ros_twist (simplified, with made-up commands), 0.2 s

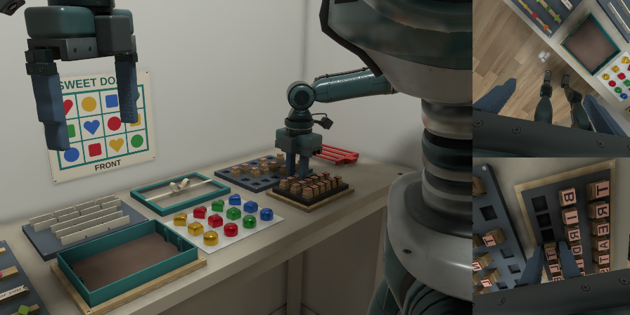R 265 -403 33, 1 0 -100, -87 49 -1, 27. L 384 162 295, 0 0 -100, 0 -100 0, 110. Base. Camera 91 515 398, 32 -89 -32, -94 -34 -1

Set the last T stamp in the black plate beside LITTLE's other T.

right_twist: {linear: {x: 0.000, y: 0.000, z: 0.038}, angular: {x: 0.00, y: 0.00, z: 0.00}}
right_gripper: {position: 0.027}
left_twist: {linear: {x: 0.000, y: 0.000, z: 0.000}, angular: {x: 0.00, y: 0.00, z: 0.00}}
left_gripper: {position: 0.110}
cmd_vel: {linear: {x: 0.000, y: 0.000}, angular: {z: 0.00}}
